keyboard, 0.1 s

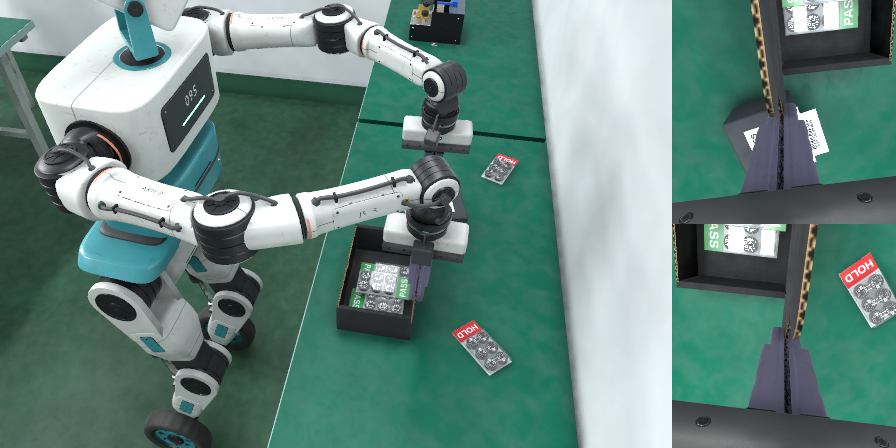R 140 815 623, 0 100 0, 97 0 -23, 2. L 191 815 891, 0 100 0, -99 0 14, 2. Base. Camera 1004, 0 72 70, 100 0 0

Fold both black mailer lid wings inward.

R> a3 w1 e5 x2 L> a3 q5 x2
